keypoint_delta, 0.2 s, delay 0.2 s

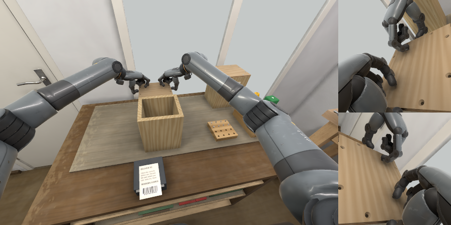R -7 379 619, -19 98 10, -88 -22 42, 21, tips 17 20 108, 26 71 109, 6 44 75, -13 40 67. L -153 376 594, 16 97 16, -70 23 -68, 21, tips 17 -20 108, 26 -72 109, 6 -44 75, -13 -40 67. Base. Head -8 43. Camera 575, 0 68 73, 100 0 0

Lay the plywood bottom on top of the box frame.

R500428478495498501503500497t503504498i500500500m500500500r500500500 L508428479512496510491503489t503494499i500500500m500500500r500500500 B500500500
